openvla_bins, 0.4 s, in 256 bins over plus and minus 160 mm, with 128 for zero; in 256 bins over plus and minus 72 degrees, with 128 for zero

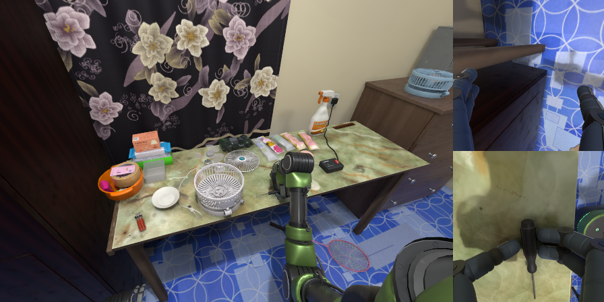R 215 175 817, 0 79 61, 25 59 -77, 19, tips 0 -19 129, 12 18 131, -12 18 131. L -318 599 725, -14 40 91, 23 90 -36, 126, tips 0 75 145, 12 -74 147, -12 -74 147. Camera 1354, 0 -80 -61

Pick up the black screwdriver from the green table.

128 128 128 128 128 128 0 128 129 128 128 126 128 128 126 127 128 128 128 128 128 128 255 128 128 128 128 128 128 128 128 128
